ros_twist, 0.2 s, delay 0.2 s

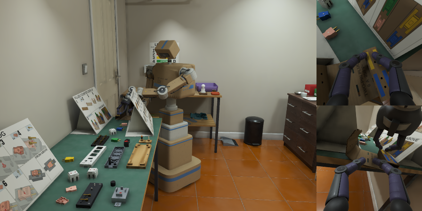R 487 22 27, 82 58 0, 56 -79 25, 15, tips 0 -17 146, 0 15 146. L 615 38 48, 68 20 -70, 28 -96 0, 10, tips 0 14 146, 0 -13 147. Base. Camera 1580 1736 587, -61 -75 -24, -78 63 0

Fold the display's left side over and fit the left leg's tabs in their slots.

right_twist: {linear: {x: -0.012, y: 0.010, z: 0.014}, angular: {x: -0.07, y: -0.06, z: 0.00}}
right_gripper: {position: 0.018}
right_thumb: {thumb_x: 0.000, thumb_y: -0.006, thumb_z: 0.004}
right_index: {index_x: 0.000, index_y: 0.000, index_z: 0.000}
left_twist: {linear: {x: 0.000, y: 0.000, z: 0.000}, angular: {x: 0.00, y: 0.00, z: 0.00}}
left_gripper: {position: 0.011}
left_thumb: {thumb_x: 0.000, thumb_y: 0.001, thumb_z: -0.005}
left_index: {index_x: 0.000, index_y: 0.000, index_z: 0.000}
cmd_vel: {linear: {x: 0.000, y: 0.000}, angular: {z: 0.00}}
